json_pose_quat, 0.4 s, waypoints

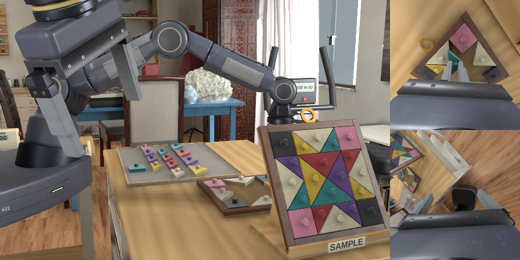R 603 -236 1125, 0 39 -92, 4 -92 -39, 110. L 596 446 872, -1 0 -100, -8 -100 0, 14. Base. Camera 919 -591 1197, -48 86 -19, 87 49 -1
{"right": {"position": [0.603, -0.236, 1.125], "rotation": [0.198, -0.980, -0.020, -0.003], "gripper": 0.110}, "left": {"position": [0.596, 0.446, 0.872], "rotation": [0.000, 0.999, -0.040, -0.006], "gripper": 0.014}, "base": [0.000, 0.000, 0.000]}

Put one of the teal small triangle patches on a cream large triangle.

{"right": {"rotation": [0.199, -0.980, -0.020, -0.003]}, "left": {"position": [0.608, 0.446, 0.865], "rotation": [-0.003, 0.997, -0.077, -0.001], "gripper": 0.011}}
